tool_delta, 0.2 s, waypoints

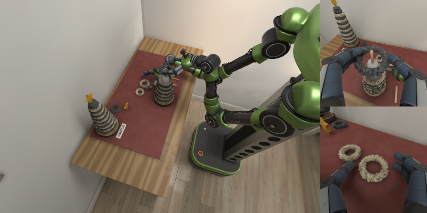R -81 911 745, -88 44 -20, -28 -12 95, 88, tips 0 -53 146, 12 52 147, -12 52 147. L 59 644 623, -90 44 -2, 3 11 99, 62, tips 0 40 145, 12 -33 146, -12 -46 147. Base. Camera 1771, 3 86 50, 100 -3 0

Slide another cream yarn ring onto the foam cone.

R490498509500500500483t500512500i500489500m500488500 L453505522500500500485t500492499i500500500m500512499 B500500500
